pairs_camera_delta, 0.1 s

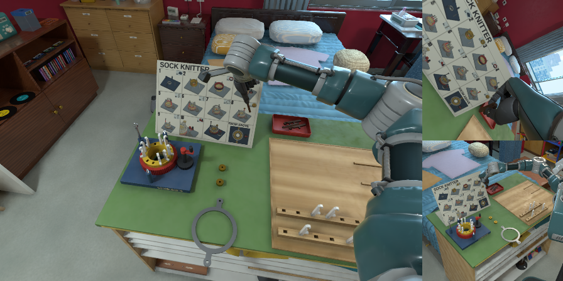R 115 -141 684, 32 63 71, -5 -74 67, 0, tips 15 35 125, 16 55 126, 6 44 67, -10 42 59, -21 40 54. Base. Head -20 47. Camera 652, 0 -68 -73

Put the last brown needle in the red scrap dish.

position x=+58 y=-17 z=+17 rotation rx=+0.5 ry=+1.1 rz=-3.8 thumb thumb_x=+0 thumb_y=+7 thumb_z=-2 index index_x=+1 index_y=-7 index_z=-2 middle middle_x=+0 middle_y=+0 middle_z=+0 ring ring_x=+0 ring_y=+0 ring_z=+0 little little_x=+1 little_y=-1 little_z=+1 | base forward=+0 left=+0 turn_left=+0.0
